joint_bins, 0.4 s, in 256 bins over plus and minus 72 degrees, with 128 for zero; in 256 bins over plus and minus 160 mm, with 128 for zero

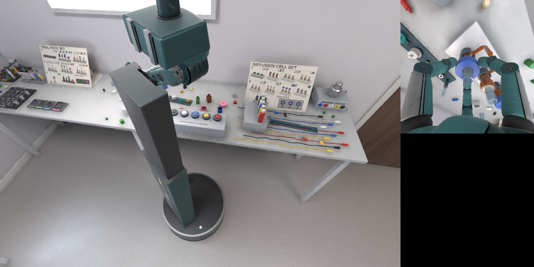R joints -94 51 32 -33 -106 -58, 99 507 125, 0 0 -100, -86 51 1, 47, tips 0 -31 152, 28 16 152, -28 16 153. Torso joints 835. Base. Camera -263 -488 986, 38 49 -79, 77 -64 -3

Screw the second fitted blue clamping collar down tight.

125 109 166 116 141 78 88 128 127 128 130 129 128 126 129 128 128 128 128 128
